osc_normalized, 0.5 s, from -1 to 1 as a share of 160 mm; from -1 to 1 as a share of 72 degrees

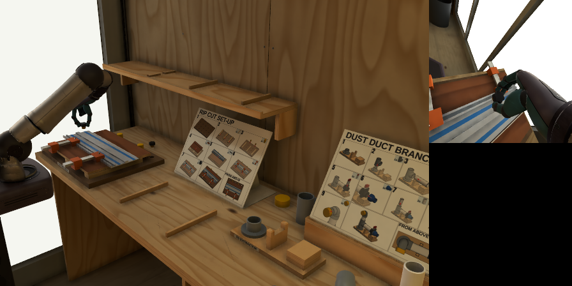R 445 289 179, 0 0 -100, -65 76 0, 24, tips 15 26 124, 24 64 125, 7 65 125, -10 43 56, -22 42 51. Base. Camera -327 -1466 811, 62 69 -37, 75 -67 -1

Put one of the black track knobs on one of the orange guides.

[-0.026, 0.272, -0.048, 0.004, -0.003, 0.273, 0.81, 0.000, 0.000, 0.000, 0.000, 0.000, 0.000, 0.000, 0.000, 0.000, 0.000, 0.000, 0.000, 0.000, 0.000, 0.000, 0.000, 0.000, 0.000]
